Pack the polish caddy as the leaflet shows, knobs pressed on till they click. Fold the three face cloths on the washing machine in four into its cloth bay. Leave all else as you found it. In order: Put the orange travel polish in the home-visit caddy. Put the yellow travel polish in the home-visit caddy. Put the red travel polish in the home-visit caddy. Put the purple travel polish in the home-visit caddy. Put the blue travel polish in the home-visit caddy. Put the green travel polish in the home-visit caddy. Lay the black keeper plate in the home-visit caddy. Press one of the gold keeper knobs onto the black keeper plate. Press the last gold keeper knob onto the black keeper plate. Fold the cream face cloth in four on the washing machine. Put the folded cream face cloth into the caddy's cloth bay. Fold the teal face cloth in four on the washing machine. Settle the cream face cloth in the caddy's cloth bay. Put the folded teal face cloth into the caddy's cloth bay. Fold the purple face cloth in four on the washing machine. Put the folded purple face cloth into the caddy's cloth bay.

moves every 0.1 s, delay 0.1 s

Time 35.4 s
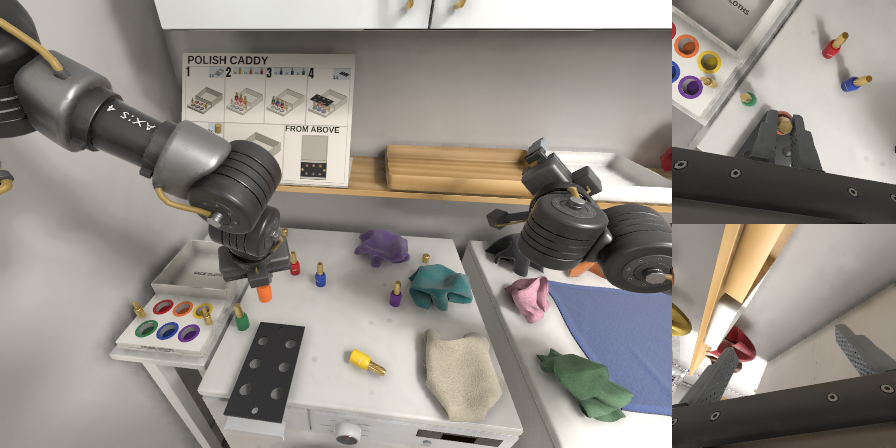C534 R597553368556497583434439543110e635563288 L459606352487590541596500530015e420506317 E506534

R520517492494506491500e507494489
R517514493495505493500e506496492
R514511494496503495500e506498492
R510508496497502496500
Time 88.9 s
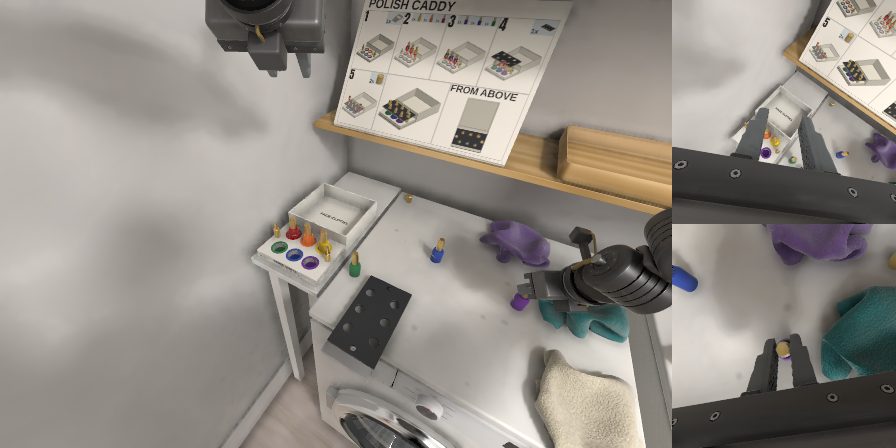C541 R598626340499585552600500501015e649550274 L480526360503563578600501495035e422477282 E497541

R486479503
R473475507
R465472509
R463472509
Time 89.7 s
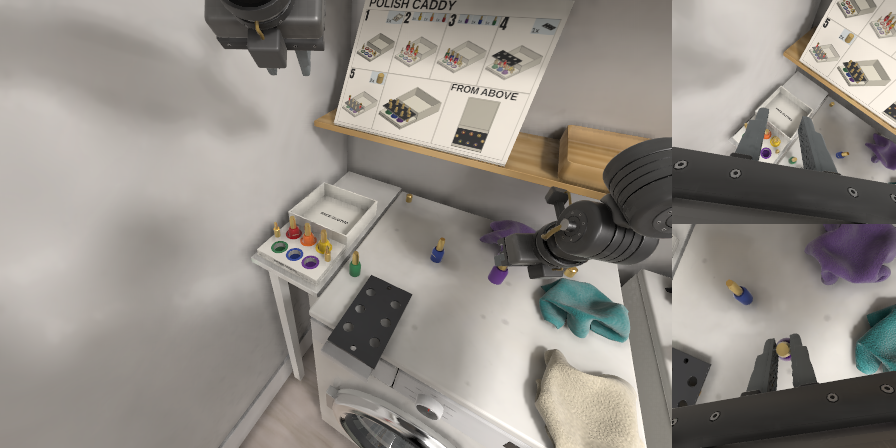C541 R579608345500585552600500501015e635532294 L480526360503563578600501495035e423477282 E497541

R465485508
R464486508
R460490509500497500500
R457497510500494500500
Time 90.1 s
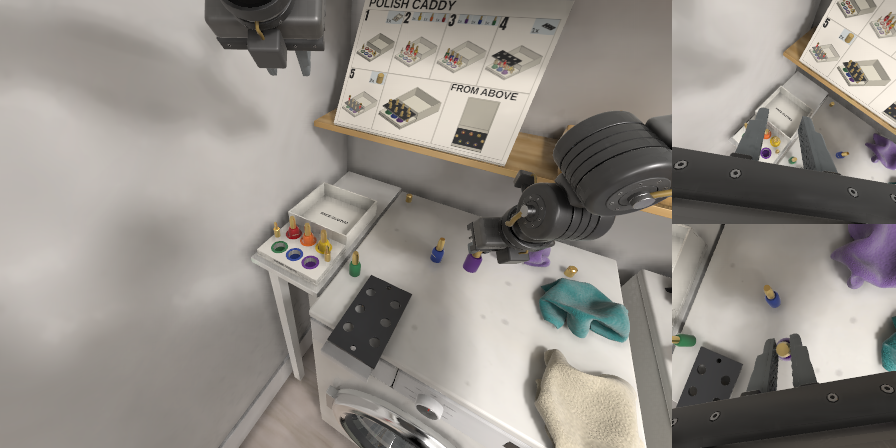C541 R565603348500585552600500501015e620521304 L480526360503563578600501495035e423477282 E497541

R453500511500493500500
R453500511500493500500e462494522
R453500510500493500500e462495519
R454499510501492501500e464498516
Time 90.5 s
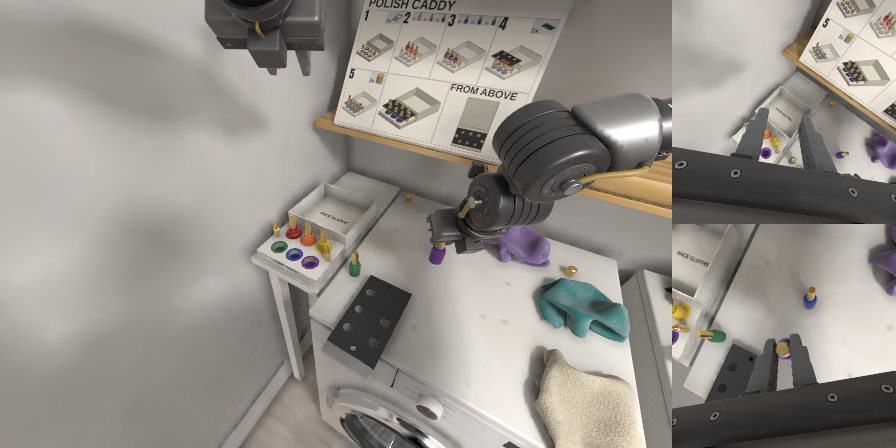C541 R547602352496585552600500509015e604518314 L480526360503563578600501495035e422477282 E497541

R454499510501492501500
R454499511500493500500
R454500510500493500500
R454500510500493500500
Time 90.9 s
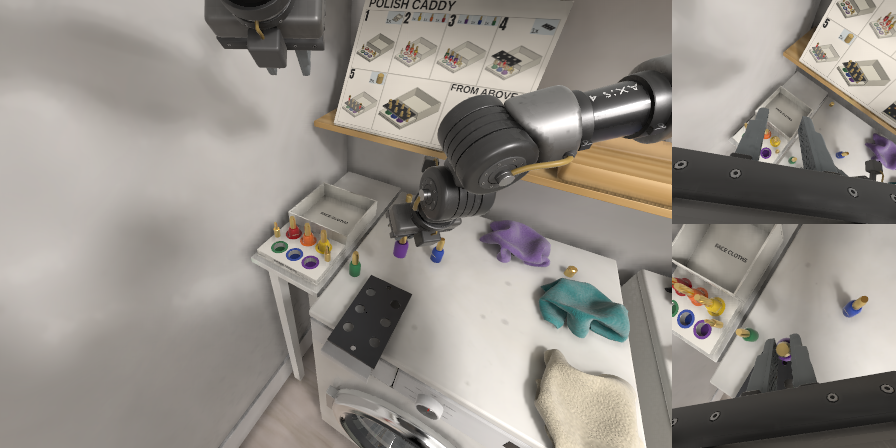C541 R528602357490585551598500519015e590518320 L480525360503563578600501495035e422477282 E497541

R454500510500492501500
R454499510500493501500e465502508
R454500510501493500500e465505508
R454499510501493500500e465509508
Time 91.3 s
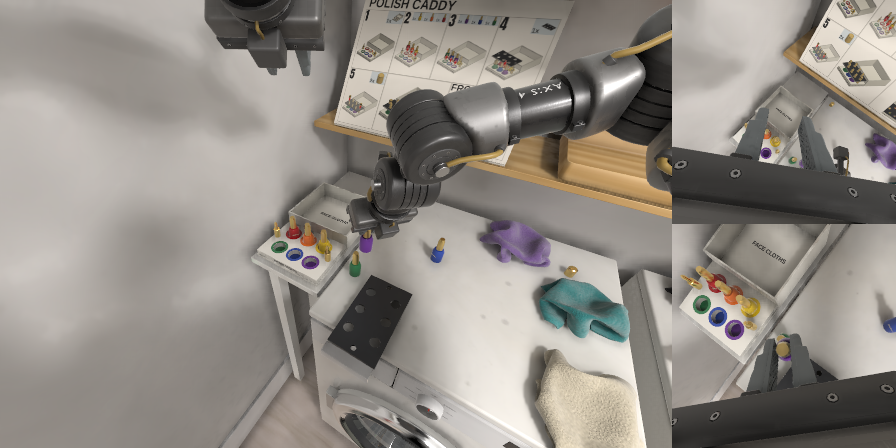C541 R510602360485586550596500529015e576519324 L480526360503563578600501495035e423477282 E497541

R454500510500492500500e467511507
R454499511500493500500e466507504
R454500510500493501500e465506502
R457500509501493501500
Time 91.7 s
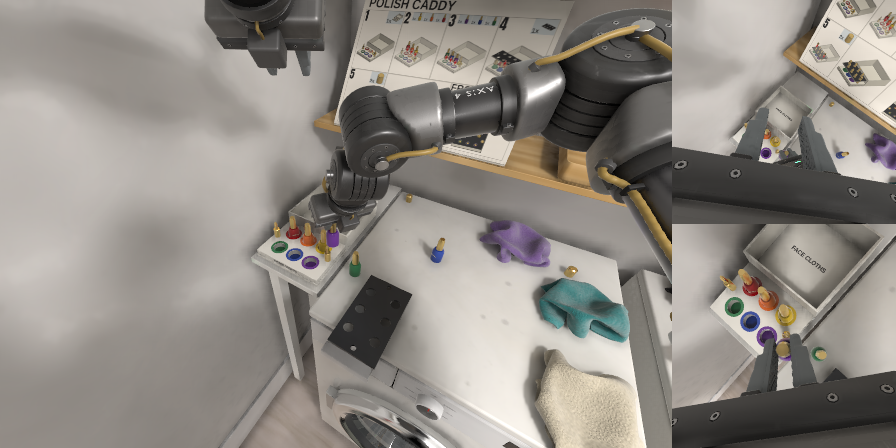C541 R492602364481586548592500538015e562522327 L480526360503563578600501495035e423477282 E497541

R472506506
R488512503
R499517501
R502517500
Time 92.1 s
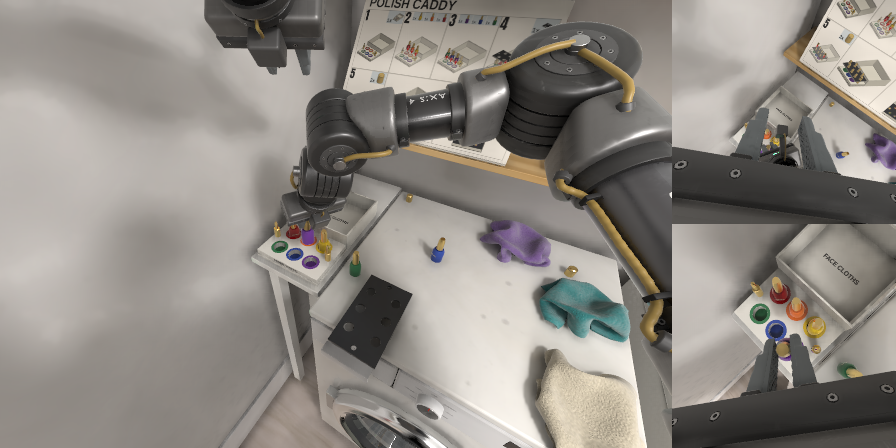C541 R480604367477585547590500544015e553525327 L480525360503563578600501495035e423477282 E497541

R501517499
R500516499
R500517499
R500517500
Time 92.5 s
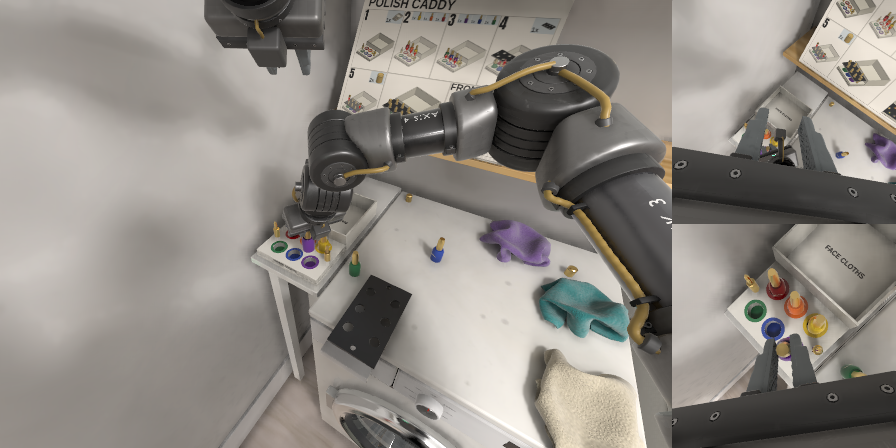C541 R479611367477585547590500544015e552530329 L480525360503563578600501495035e422477282 E497541

R500517500
R500516500
R500510500
hold
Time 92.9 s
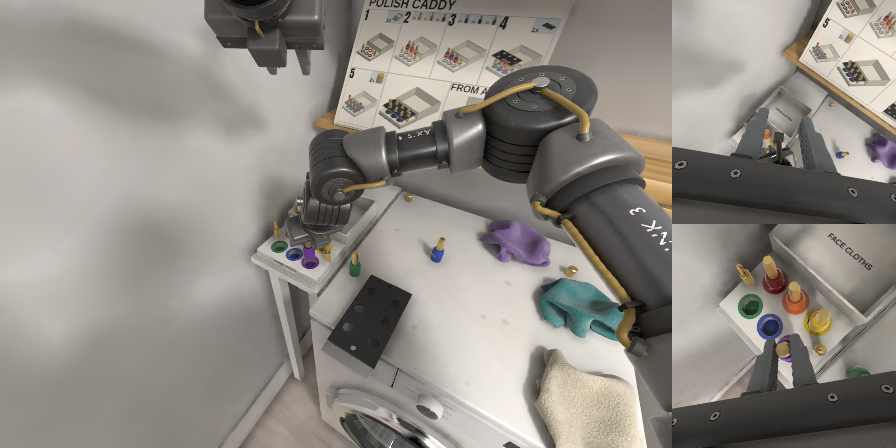C541 R479618367477585547590500544015e552535330 L480525360503563578600501495035e422477282 E497541

hold
hold
R501502499
R501505500
R501507500
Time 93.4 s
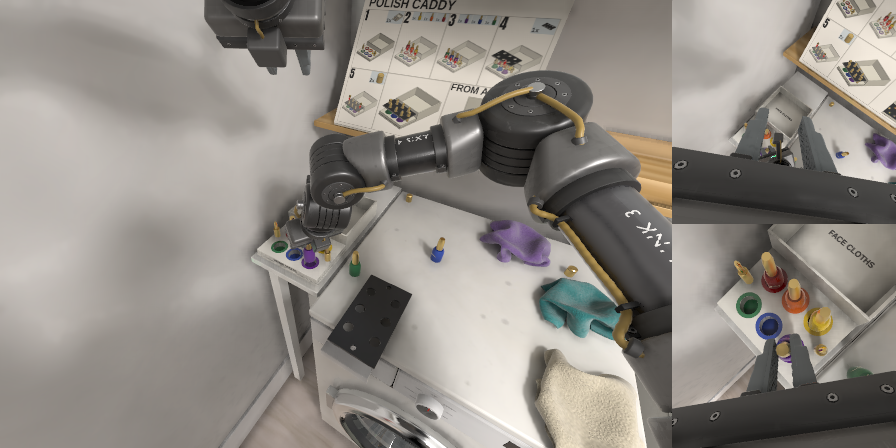C541 R479619367477585547590500544015e552536330 L480525360503563578600501495035e423477282 E497541

R500507500
R500506500
R500506500
R500507500
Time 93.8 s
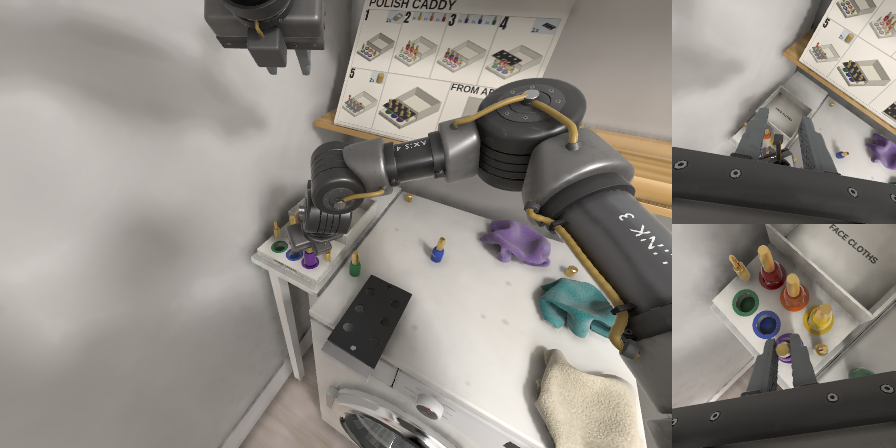C541 R480622367477585547590500544015e552538331 L480525360503563578600501495035e423477282 E497541

R500507499
R500507499
R500506500
hold
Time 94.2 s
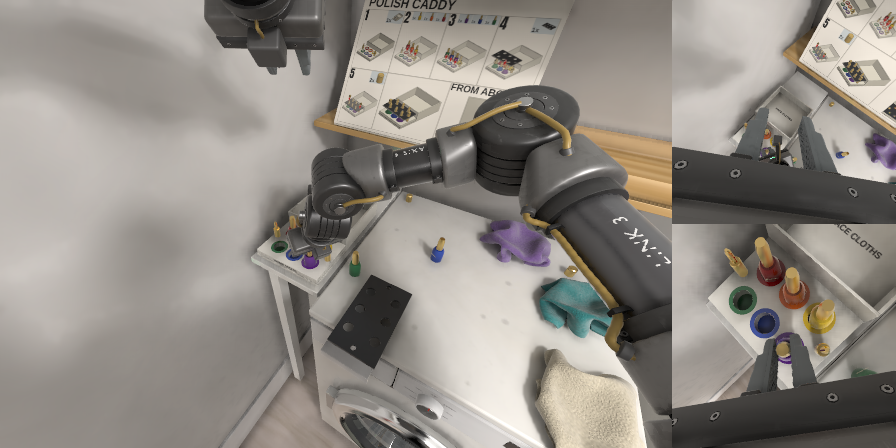C541 R480625367477585547590500544015e551540331 L480525360503563578600501495035e423477282 E497541

R500501500
hold
hold
R500500500500500500516
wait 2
